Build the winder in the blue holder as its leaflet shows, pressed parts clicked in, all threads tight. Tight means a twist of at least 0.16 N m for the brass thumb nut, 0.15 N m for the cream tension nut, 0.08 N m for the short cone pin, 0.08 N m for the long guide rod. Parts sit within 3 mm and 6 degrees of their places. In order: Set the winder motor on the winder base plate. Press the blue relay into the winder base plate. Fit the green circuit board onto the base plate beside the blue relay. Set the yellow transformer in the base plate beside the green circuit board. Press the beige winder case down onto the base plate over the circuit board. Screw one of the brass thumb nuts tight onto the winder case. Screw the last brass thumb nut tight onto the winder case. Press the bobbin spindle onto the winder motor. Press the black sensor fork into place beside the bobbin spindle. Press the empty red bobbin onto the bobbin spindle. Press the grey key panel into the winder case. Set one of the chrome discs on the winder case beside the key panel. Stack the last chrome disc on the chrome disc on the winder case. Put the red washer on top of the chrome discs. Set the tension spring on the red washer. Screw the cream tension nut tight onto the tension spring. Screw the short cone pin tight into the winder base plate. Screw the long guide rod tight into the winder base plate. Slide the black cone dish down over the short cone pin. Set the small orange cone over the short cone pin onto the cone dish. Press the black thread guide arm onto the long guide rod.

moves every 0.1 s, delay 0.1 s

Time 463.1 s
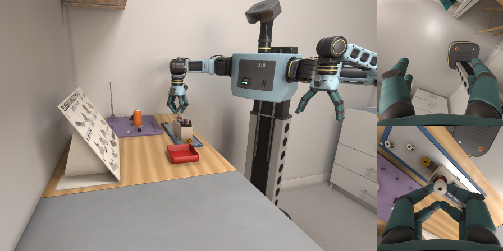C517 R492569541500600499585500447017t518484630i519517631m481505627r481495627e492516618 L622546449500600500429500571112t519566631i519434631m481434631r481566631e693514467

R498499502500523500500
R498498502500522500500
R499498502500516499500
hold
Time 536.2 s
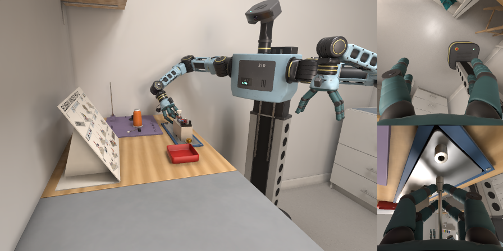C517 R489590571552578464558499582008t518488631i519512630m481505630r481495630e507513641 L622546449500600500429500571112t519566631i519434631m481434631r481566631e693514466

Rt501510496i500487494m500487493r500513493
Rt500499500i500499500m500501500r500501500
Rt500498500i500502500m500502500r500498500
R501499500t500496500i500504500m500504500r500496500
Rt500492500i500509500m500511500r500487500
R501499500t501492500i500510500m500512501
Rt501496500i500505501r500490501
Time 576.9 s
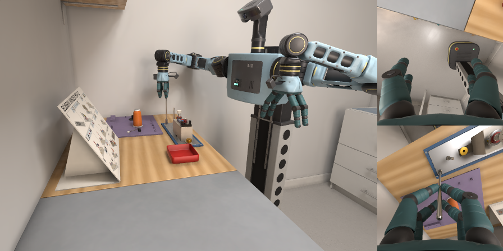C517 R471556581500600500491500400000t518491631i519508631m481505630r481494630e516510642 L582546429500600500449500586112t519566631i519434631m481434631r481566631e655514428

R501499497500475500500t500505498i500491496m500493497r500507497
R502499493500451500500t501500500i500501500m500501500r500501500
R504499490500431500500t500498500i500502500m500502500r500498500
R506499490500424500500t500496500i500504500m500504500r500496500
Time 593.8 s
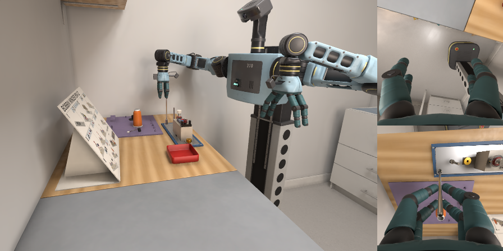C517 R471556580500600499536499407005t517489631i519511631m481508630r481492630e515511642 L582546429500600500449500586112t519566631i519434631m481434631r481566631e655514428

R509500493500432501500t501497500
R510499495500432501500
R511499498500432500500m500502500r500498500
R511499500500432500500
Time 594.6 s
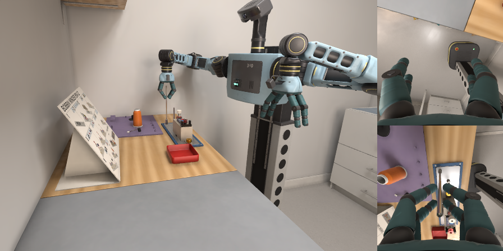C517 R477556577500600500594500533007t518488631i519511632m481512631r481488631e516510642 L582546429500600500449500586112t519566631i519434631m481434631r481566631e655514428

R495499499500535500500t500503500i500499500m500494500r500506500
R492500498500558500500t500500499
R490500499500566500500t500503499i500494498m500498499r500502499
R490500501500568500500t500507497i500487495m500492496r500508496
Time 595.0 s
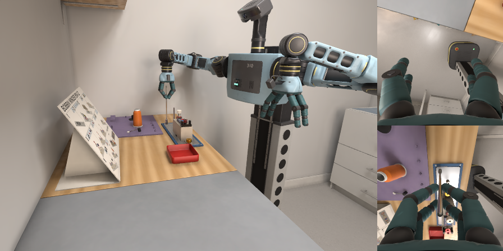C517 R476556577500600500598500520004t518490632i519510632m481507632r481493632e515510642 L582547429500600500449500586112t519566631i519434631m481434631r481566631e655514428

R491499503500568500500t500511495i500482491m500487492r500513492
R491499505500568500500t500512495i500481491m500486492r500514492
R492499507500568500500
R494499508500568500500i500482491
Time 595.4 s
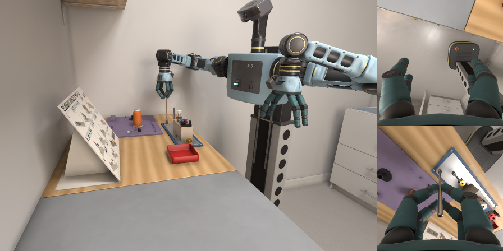C517 R473556577500600500584500446001t518492631i519508632m481506630r481494630e514511641 L582546429500600500449500586112t519566631i519434631m481434631r481566631e655514428

R496499509500568500500t501510495
R497499510500568500500
R499499509500557500500
R500499506500536500500
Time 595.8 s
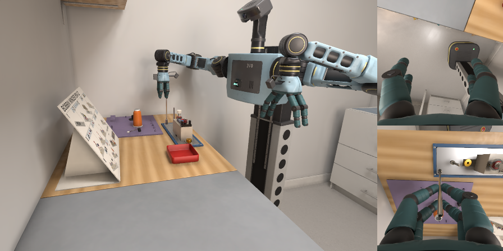C517 R470556580500600500523500403000t518492631i519508632m481505630r481494630e515510642 L582546429500600500449500586112t519566631i519434631m481434631r481566631e655514428

hold
hold
hold
hold
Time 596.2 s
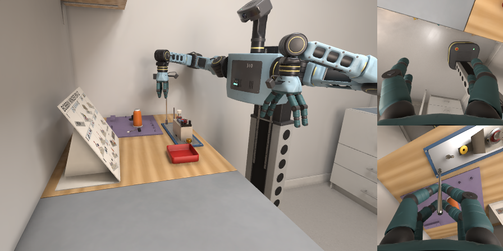C517 R470556582500600500491500400000t518492631i519508631m481505630r481494630e516509642 L582546429500600500449500586112t519566631i519434631m481434631r481566631e655514428

Rt501508497i500487494m500490495r500510495
Rt500503499i500495498m500497498r500503498
Rt500499500i500501500m500501500r500499500
Rt500497500i500503500m500503500r500497500
Rt500495500i500505500m500505500r500495500
Rt501487500i500514499m500512501r500488501
R501500500500500500500t501489500i500511499m500512501r500488501
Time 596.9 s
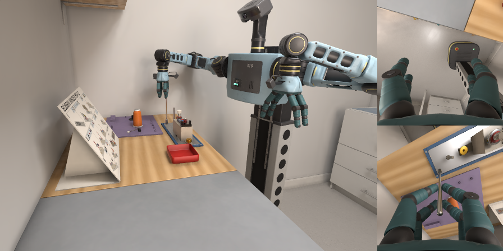C517 R470556582500600500491500400006t518489631i519511632m481509630r481491630e516509642 L582546429500600500449500586112t519566631i519434631m481434631r481566631e655514428

Rt501494500
Rt500499500i500502500
hold
R502499500500496500500m500501500r500499500
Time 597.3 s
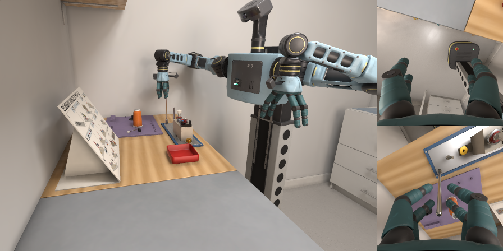C517 R470556581500600500491500400026t519479631i519521631m481520631r481480631e516509642 L582547429500600500449500586112t519566631i519434631m481434631r481566631e655514428

R502499497500477500500
R502500493500454500500
R504500491500437501500
R506500491500429501500
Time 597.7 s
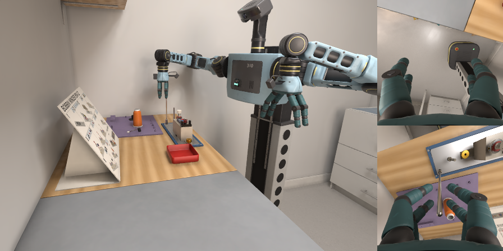C517 R471556581500600500511500401026t518479631i519521631m481521631r481479631e516510642 L582546429500600500449500586112t519566631i519434631m481434631r481566631e655514428

R508499492500427501500
R510499493500427500500
R511499495500427500500
R512500497500427500500
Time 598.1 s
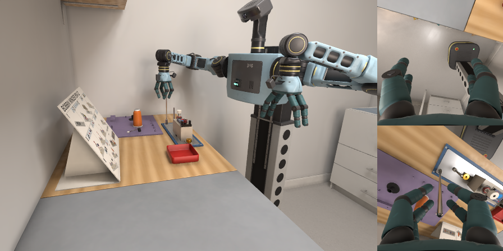C517 R472556578500600500580500440026t518479631i519521631m481521631r481479631e514511641 L582546429500600500449500586112t519566631i519434631m481434631r481566631e655514428

R512500500500426500500
R512499502498428500500e507496506
R509498504491437497500
R506496506483448492500
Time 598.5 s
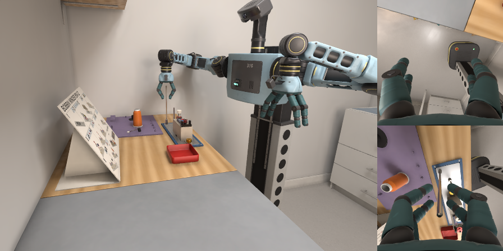C517 R476556577500600499598500519026t518479631i519521631m481521631r481479631e515510642 L582546429500600500449500586112t519566631i519434631m481434631r481566631e655514428

R504496508478457486500
R501495508477461482500
R499496508479462479500
R498497506482462476500
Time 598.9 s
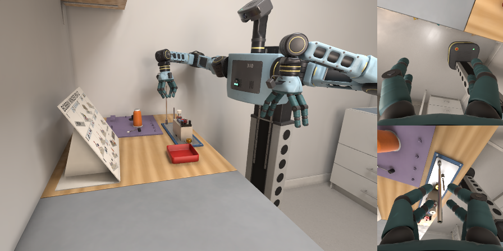C517 R478555578517597482574499568026t518479631i519521631m481521631r481479631e520507644 L582546429500600500449500586112t519566631i519434631m481434631r481566631e655514428

R497498505485462474500
R497501504488464474500
R498515503492474481500
R500532502
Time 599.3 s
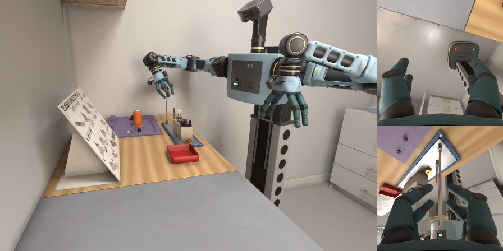C517 R478554580551583478539500592026t518479631i519521631m481521631r481479631e510515638 L582546429500600500449500586112t519566631i519434631m481434631r481566631e655515428

R502545501
R502551501
R502552501e497506497
R501552500e497507496
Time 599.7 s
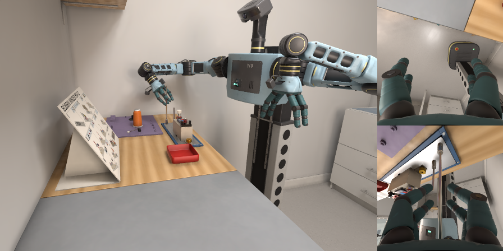C517 R478566581561577482527501596026t518479631i519521631m481521631r481479631e506521635 L582546429500600500449500586112t519566631i519434631m481434631r481566631e655515428

R500552500
R500550500
R501537501
R501523501
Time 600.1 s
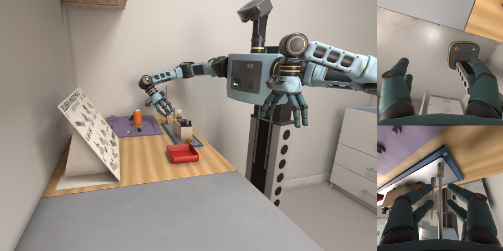C517 R478583580561577482527500596026t518479631i519521631m481521631r481479631e505524633 L582546429500600500449500586112t519566631i519434631m481434631r481566631e655515428

hold
hold
hold
R501500500
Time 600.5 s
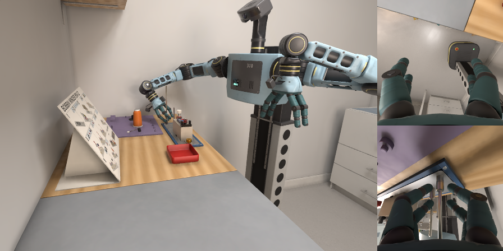C517 R478589580561577482527501596026t518479631i519521631m481521631r481479631e505526632 L582546429500600500449500586112t519566631i519434631m481434631r481566631e655515428

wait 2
R501500501501499500500
R500500501t500505500i500495500m500495500r500505500
hold
Rt500505500i500494500m500495500r500505500
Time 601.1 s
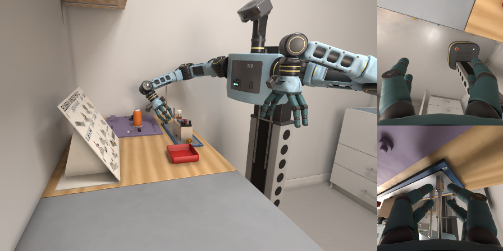C517 R478589581561578483527500596024t518480631i519520631m481520631r481480631e505526632 L582546429500600500449500586112t519566631i519434631m481434631r481566631e655515428

Rt500505500i500494500m500494500r500505500
Rt500505500i500495500m500495500r500505500
Rt500505500i500494500m500495500r500505500
Rt500500499i500499500m500494500r500505500
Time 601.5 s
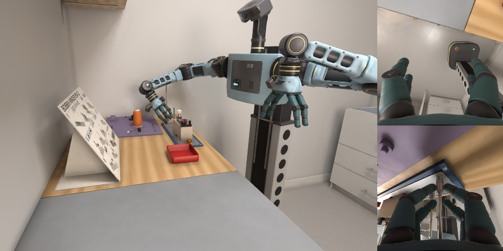C517 R477589581561578484527500596012t518486631i519514632m481513631r481486631e504526632 L582546429500600500449500586112t519566631i519434631m481434631r481566631e655515428

Rt500499499m500495500r500505500
Rm500494500r500505500
Rm500495500r500505500
Rt500507497i500488495m500491495r500509495
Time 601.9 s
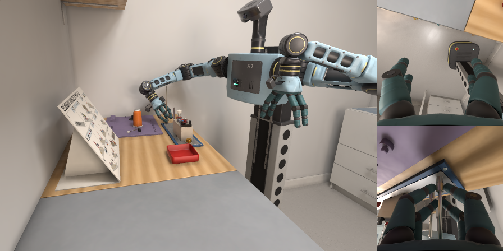C517 R477589581561578484526500596013t518485631i519514632m481508631r481492631e504526632 L582546429500600500449500586112t519566631i519434631m481434631r481566631e655515428

Rt500514494i500477489m500482489r500519489
R501500500500501501500t500519491i500470483m500474482r500526482
R501499500500508501500m500475484r500525484
R501499499500515501500i500472484m500476484
R500499499500521500500t500517492r500524485
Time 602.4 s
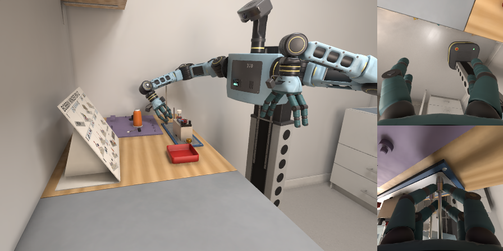C517 R477590581560578483528500596008t518487630i519512631m481505630r481495630e505526632 L582546429500600500449500586112t519566631i519434631m481434631r481566631e655515428

R500499499499524500500
R500499499499525500500t500514494i500475487m500479487r500521487
R501499499499525500500t500509497i500483492m500487493r500513493
R501499499500525500500t500507498i500486494m500490495r500510495
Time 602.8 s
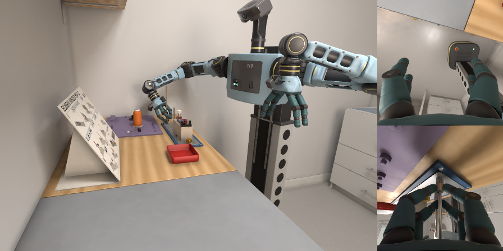C517 R477590580554578468551500586008t518488630i519512631m481505630r481495630e509522637 L582546429500600500449500586112t519566631i519434631m481434631r481566631e655515428

R500499499500525500500t500508497i500485493m500488494r500511494
R500499498500525500500t501510496i500484493m500487493r500513493
R500499498500525500500t501511495i500482492m500485492r500515492
R500499499500525500500t501512495i500480491m500484491r500516491
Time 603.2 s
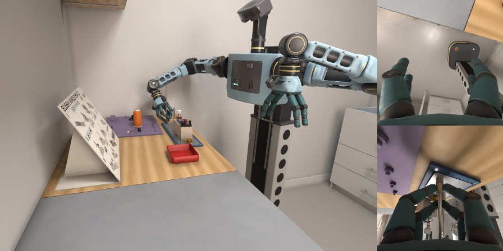C517 R477590580543578454573500568009t518487630i519512631m481505630r481494630e513516641 L582546429500600500449500586112t519566631i519434631m481434631r481566631e655515428

R501499499499524500500t500513494i500478489m500481489r500519489
R501499498499524501500t500514494i500475487m500479487r500521487
R501499498499523500500t500516493i500473485m500476485r500523486
R501499498500517500500t500516492i500473485m500476484r500524485
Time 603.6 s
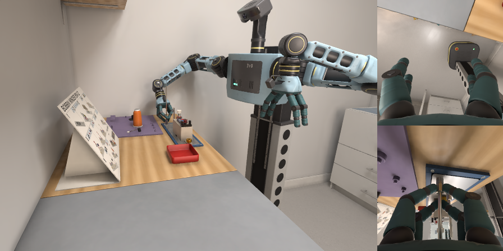C517 R476590579531578445587500549007t519488630i519511631m481505630r481494630e518510644 L582546429500600500449500586112t519566631i519434631m481434631r481566631e655515428

hold
hold
hold
hold
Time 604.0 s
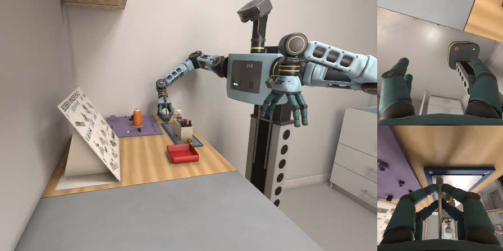C517 R476590580520578441595500532005t519489629i519510630m481505630r481495630e521506645 L582546429500600500449500586112t519566631i519434631m481434631r481566631e655515428

R502499499t500508497i500486494m500487494r500513494
R501499500t500499500i500501500m500500501r500501500
R501500500t500498500i500502500m500502500r500498500
R501500500t500496500i500504500m500504500r500496500
Rt500491501i500508500m500512500r500488500
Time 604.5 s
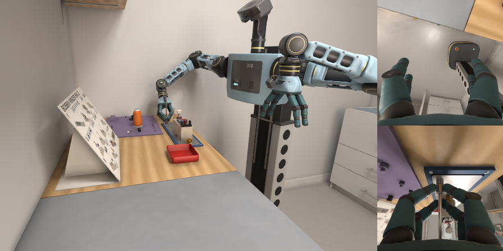C517 R475590580520578441595500532009t519487629i519512631m481507631r481492630e521506645 L582546429500600500449500586112t519566631i519434631m481434631r481566631e655515428

Rt500489501i500510500m500512500r500488500
Rt500494501i500507500m500510500
Rt500499500i500503500m500506500r500495500
Rt500502500
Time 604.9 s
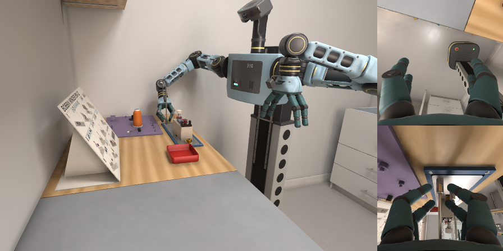C517 R475590579520578441595500532027t519478630i519521631m481518631r481482630e521507645 L582546429500600500449500586112t519566631i519434631m481434631r481566631e655515428

hold
R502499500500493500500
R503498498500480500500
R503498498500468500500
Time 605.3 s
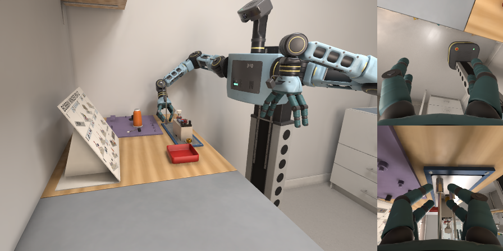C517 R476590579522578441594500535026t519479630i519521631m481521631r481480631e521507645 L582546429500600500449500586112t519566631i519434631m481434631r481566631e655515428

R502499498500460500500
R502500500500458500500
R502500501501457500500
R502499502501457500500
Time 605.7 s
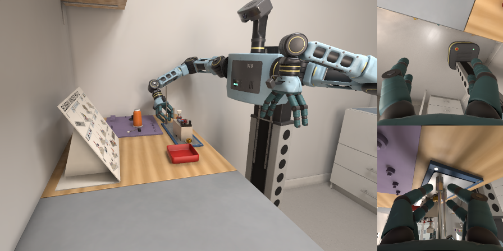C517 R477589579545578456570500571025t519480630i519521631m481521631r481480631e514516641 L582546429500600500449500586112t519566631i519434631m481434631r481566631e655515428

R502499502501457500500
R501499501500464500500
R501499501500477500500
hold
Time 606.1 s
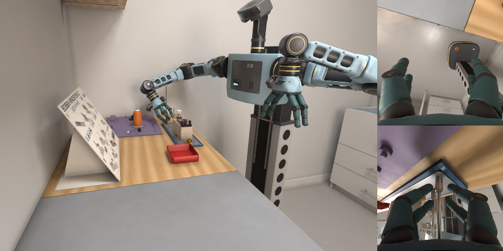C517 R477589580559578480532500595025t519480630i519521631m481521631r481480631e506525634 L582546429500600500449500586112t519566631i519434631m481434631r481566631e655515428

hold
hold
R501500500
hold
hold
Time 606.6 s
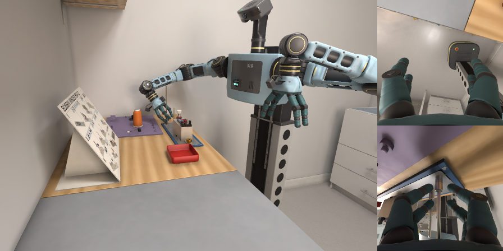C517 R477589581560578483527500596025t519480630i519521631m481521631r481480631e505526632 L582546429500600500449500586112t519566631i519434631m481434631r481566631e655515428

hold
R502500500500499500500
Rt500503500i500496500m500496500r500504500
hold
Rt500503500i500496500m500496500
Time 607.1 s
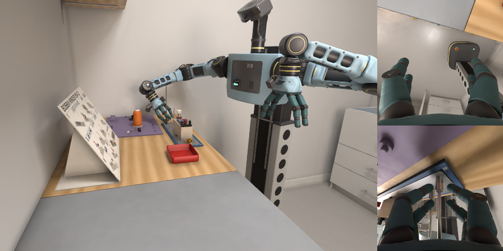C517 R478589580561578483527500596022t519481630i519520631m481519631r481481631e505527632 L582546429500600500449500586112t519566631i519434631m481434631r481566631e655515428

Rt500503500i500496500m500496500r500504500
Rt500503500i500496500m500496500
Rt500503500i500496500m500496500r500504500
Rt500503500i500496500m500496500r500504500
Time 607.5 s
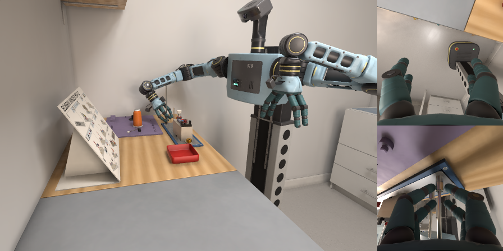C517 R478589580561578484526500596014t519484630i519515631m481515631r481485631e505527632 L582546429500600500449500586112t519566631i519434631m481434631r481566631e655515428

Rt500498500i500496500m500496500
Ri500501500m500496500r500504500
Rt500498500i500501500m500496500
Rm500496500r500504500
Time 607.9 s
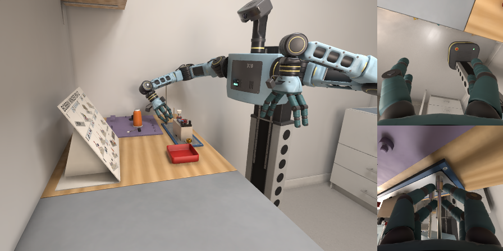C517 R478589580561578484526500596014t519483631i519514631m481510631r481489631e505527632 L582546429500600500449500586112t519566631i519434631m481434631r481566631e655515428

Rt500499500m500496500r500504500
Rm500496500
Rr500504500
Rt500506498i500490496m500491496r500508496
Rt500504501i500495500m500497500r500503500
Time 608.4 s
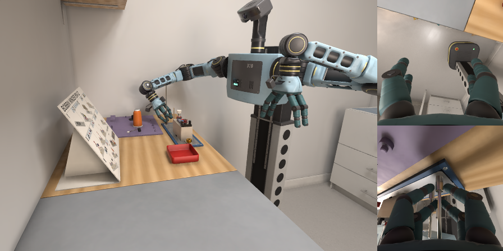C517 R478590580561578484526500596016t519482631i519514631m481507631r481493631e505527632 L582546429500600500449500586112t519566631i519434631m481434631r481566631e655515428

Rt500503501i500501500m500498500
Rt500502499i500494497m500492496r500507497
Rt500510495i500482491m500481489r500518490
Rt500516492i500473485m500473482r500527483
R501499500500501500500m500473482r500527482
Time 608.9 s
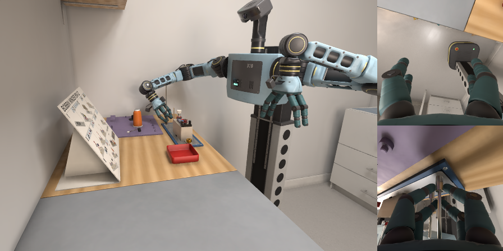C517 R478590580561578484526500596009t519486630i519511630m481505631r481494631e505527632 L582546429500600500449500586112t519566631i519434631m481434631r481566631e655515428

R501499500500508500500t500516492i500474485m500473482
R500499499500515500500r500527483
R500499499500522500500
R500499499500524500500
